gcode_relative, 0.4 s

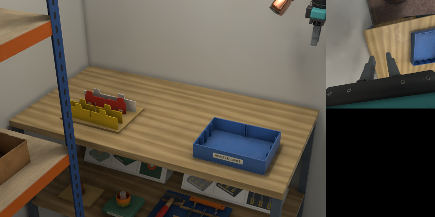R 514 -352 320, 5 0 -100, 0 100 0, 27. Camera 313 1312 944, 37 -79 -48, -91 -42 -2

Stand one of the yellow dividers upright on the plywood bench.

G91 G1 X86.7 Y42.4 Z-26.5 A-0.2 B-12.7 C-0.5 S26.8
